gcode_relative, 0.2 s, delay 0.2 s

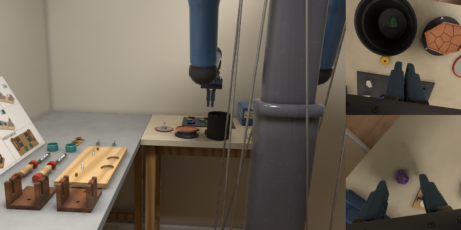R 511 -248 48, 0 0 -100, -79 61 0, 54. L 475 114 141, 0 0 -100, 12 99 0, 8. Base. Camera -934 331 409, 97 -3 -22, -3 -100 3

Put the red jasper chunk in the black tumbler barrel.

T2 G91 G1 X3.9 Y9.1 Z-7.7 A0.1 B2.5 C7.3 S43.6
